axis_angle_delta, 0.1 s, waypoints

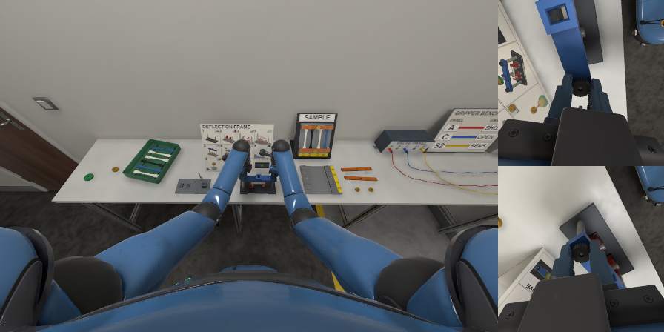R 592 -138 132, 0 0 -100, -91 42 0, 25. L 592 32 132, 0 0 -100, -91 42 0, 25. Base. Head 0 54. Camera 104 -1 896, 59 0 -81, 0 -100 0

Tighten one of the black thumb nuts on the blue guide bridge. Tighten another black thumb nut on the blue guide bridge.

right position: -0.1 0.2 0.0; rotation: 0.00 0.00 -1.00 35.4; gripper: 3.6
left position: -0.1 0.2 0.1; rotation: 0.00 0.00 -1.00 35.6; gripper: 3.6
base: 0.0 0.0 0.0
head: 0.2 0.0
